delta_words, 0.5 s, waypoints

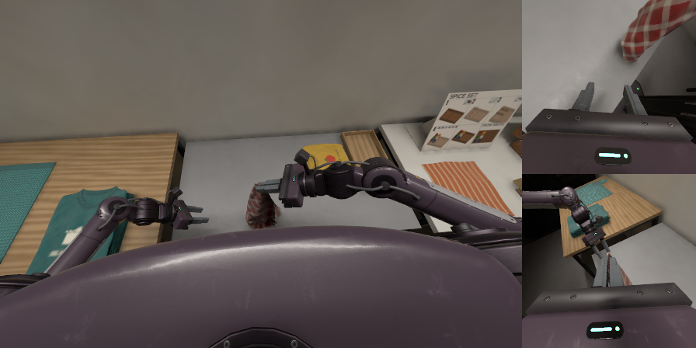R 1 458 201, -87 48 13, 24 17 96, 3. L -235 695 183, 59 79 17, 60 -29 -75, 51. Base. Head -6 62. Camera 1614, 0 88 47, 100 0 0

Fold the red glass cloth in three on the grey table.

R right 0 open 2 L right 0 B500500500
